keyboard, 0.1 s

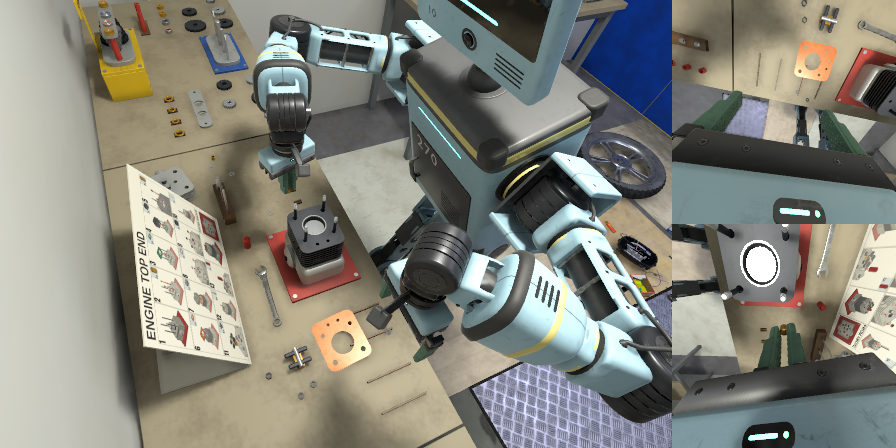R -52 694 608, 0 100 0, -78 0 -63, 10. L 166 631 262, 0 100 0, -40 0 92, 110. Base. Camera 920, 7 81 59, 100 -8 0

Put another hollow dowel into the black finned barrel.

R> d4 r5 s9 x10
